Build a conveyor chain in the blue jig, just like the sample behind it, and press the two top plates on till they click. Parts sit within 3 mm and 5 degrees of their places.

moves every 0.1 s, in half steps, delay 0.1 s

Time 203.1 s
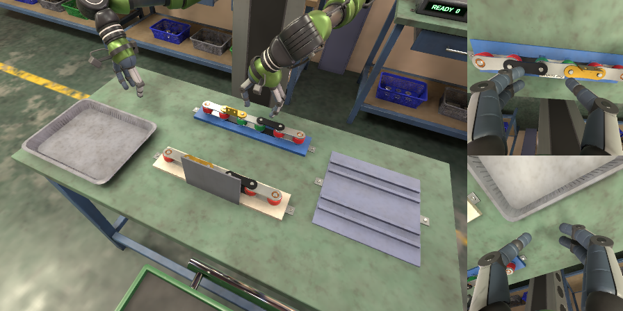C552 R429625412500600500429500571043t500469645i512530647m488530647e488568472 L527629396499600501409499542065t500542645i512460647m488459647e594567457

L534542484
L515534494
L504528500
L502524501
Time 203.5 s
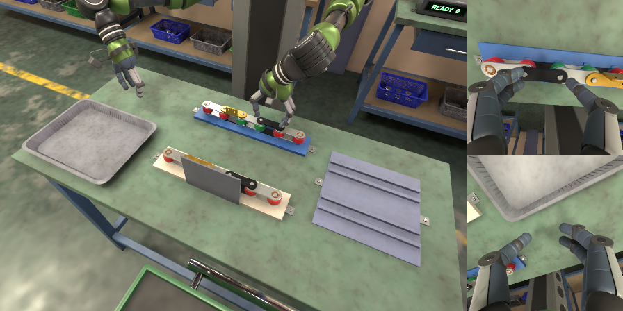C552 R429625412500600500429500571043t500469645i512530647m488530647e488568472 L533636393500600501409500542066t500542645i512459646m488459647e592567459

L502524501
L502522501
L502528501
L502534501i500500501m500500501
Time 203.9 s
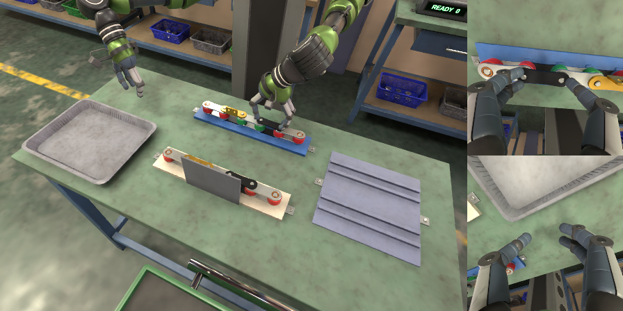C552 R429625412500600500429500571043t500469645i512530647m488530647e488568472 L533638393501600500409501542066t500542645i512459646m488459646e592567459

Lt500500501
L504532502
Li500501502m500501502
Lm500501503
Li500501503
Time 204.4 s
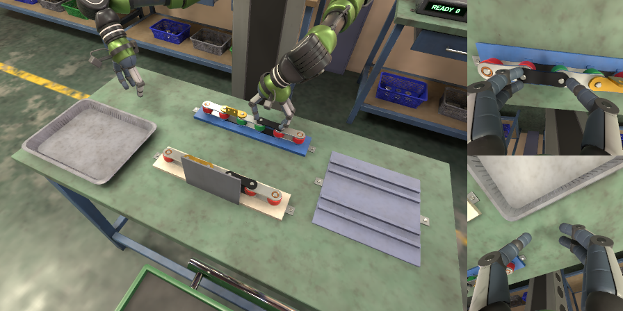C552 R429625413500600500429500571043t500469645i512530647m488530647e488568472 L533638393502600499409502541067t500542645i512458645m488458645e592567459

Lm500502503
hold
Lt500502501i500499503m500500503
L504518502t500508500i500493502m500494502
L504498500t500509500i500492502m500492502
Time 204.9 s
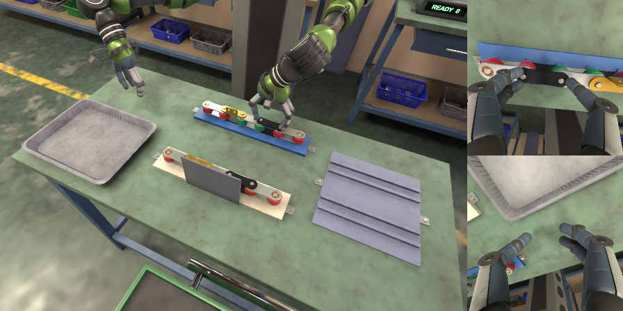C552 R429625413500600500429500571043t500469645i512530647m488530647e488568472 L533638393503600498409503541067t500542646i512458646m488458646e592567459

L520472488504494505500t500509500i500490501m500491501
L545444468503484506500t500503500i500490501m500490501
L572430448502474505500t500499500i500496499m500497499
L589434437501466503500i500501499m500501499
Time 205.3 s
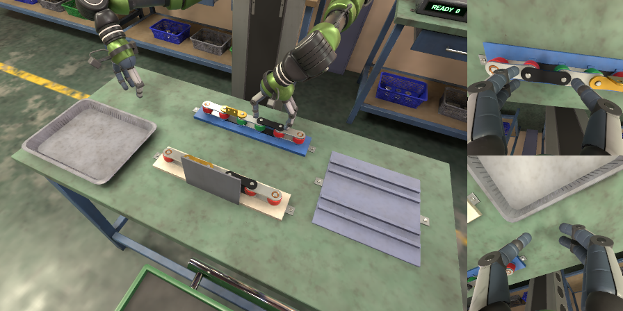C552 R428625412500600500429500571043t500469645i512530647m488530647e488568472 L535634391501600500408501538084t500552646i512450648m488450648e591567460

L600444429500462500500
L603452424500460500500i500502499m500502499
L605456420501460498500
L606460419499460497500
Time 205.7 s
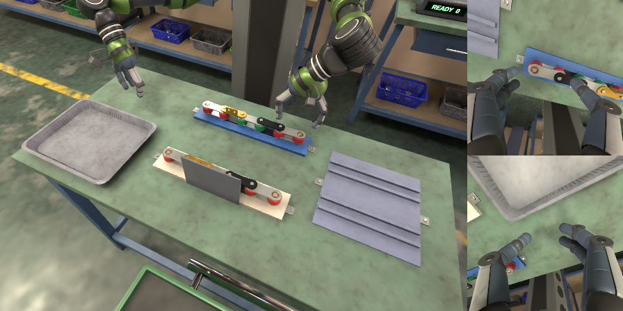C552 R429625412500600500429500571043t500469645i512530647m488530647e488568472 L551624380499600500402499518081t500550646i512451647m488452647e585568461

L596462427499462497500
L583468440499468497500
L555478462499478497500
L529488480
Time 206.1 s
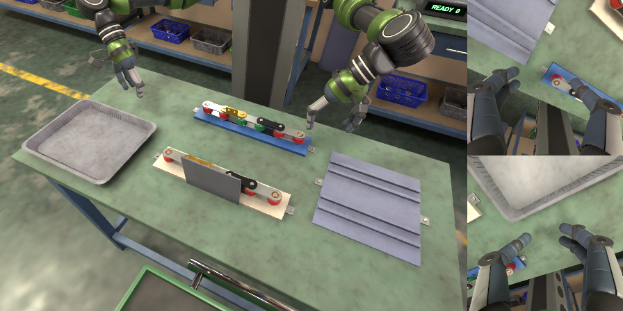C552 R429625412500600500429500571043t500469645i512530647m488530647e488568472 L568617367499600501400499496081t500550646i512452647m488452647e581569453

hold
hold
L499500502500500500500
hold
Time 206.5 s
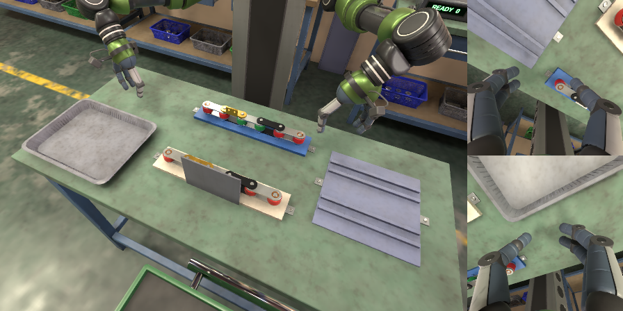C552 R429625412500600500429500571043t500469645i512530647m488530647e488568472 L572616364500600500400500491081t500550646i512452647m488452647e581569451

hold
L502498501
hold
hold
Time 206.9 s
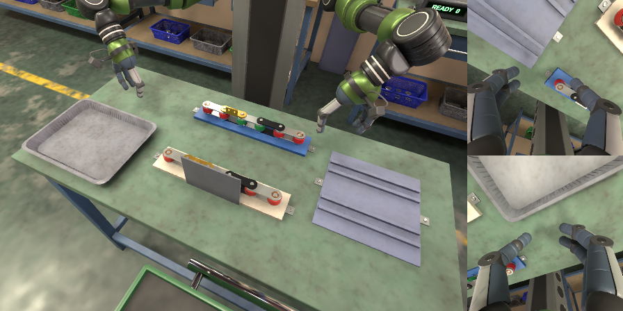C552 R429625412500600500429500571043t500469645i512530647m488530647e488568472 L572616364500600500400500491081t500550646i512452647m488452647e581569451

L501500503
hold
hold
hold
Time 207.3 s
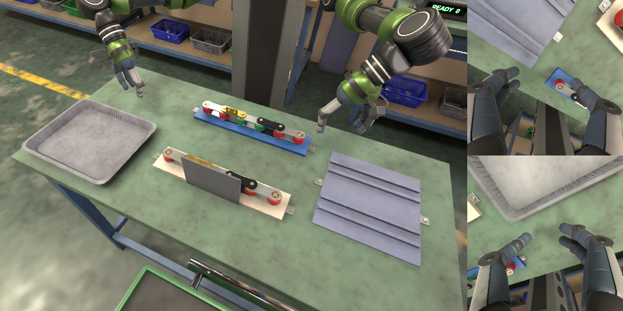C552 R429625412500600500429500571043t500469645i512530647m488530647e488568472 L572616364500600500400500491081t500550646i512452647m488452647e581569451

done
